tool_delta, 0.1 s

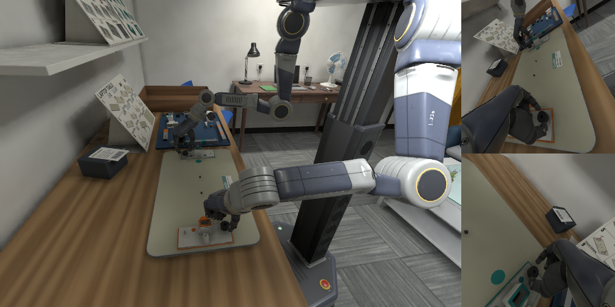R -173 452 782, 0 100 0, -87 0 -49, 17, tips 15 24 124, 15 70 125, 7 43 74, -10 41 65, -22 40 59. L 11 453 399, 0 100 0, 58 0 -81, 16, tips 15 -25 124, 15 -70 125, 7 -43 72, -10 -40 62, -22 -39 56. Base. Camera 1298, 3 51 86, 100 -5 0

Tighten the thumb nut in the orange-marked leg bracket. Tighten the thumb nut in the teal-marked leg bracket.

R500500500500501453501t500500500i500500500m500500500r500500500l500499501 L500499500500500462501t500501501i500500500m500500502r500500501l501500504 B500500500
